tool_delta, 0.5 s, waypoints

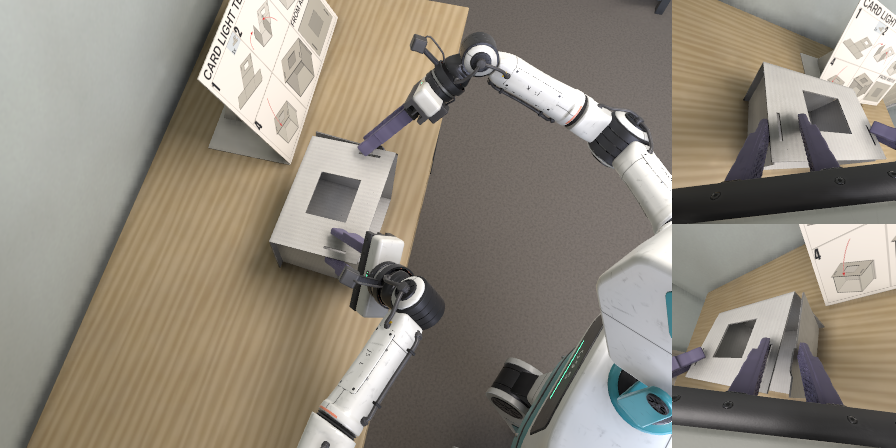R 21 1049 633, -73 62 -29, 22 61 76, 41. L -41 1050 421, -48 65 60, 23 -57 79, 41. Base. Camera 1223, -4 91 41, 100 4 0

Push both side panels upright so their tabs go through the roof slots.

R496488505496499496501 L497510502499501500499 B500500500
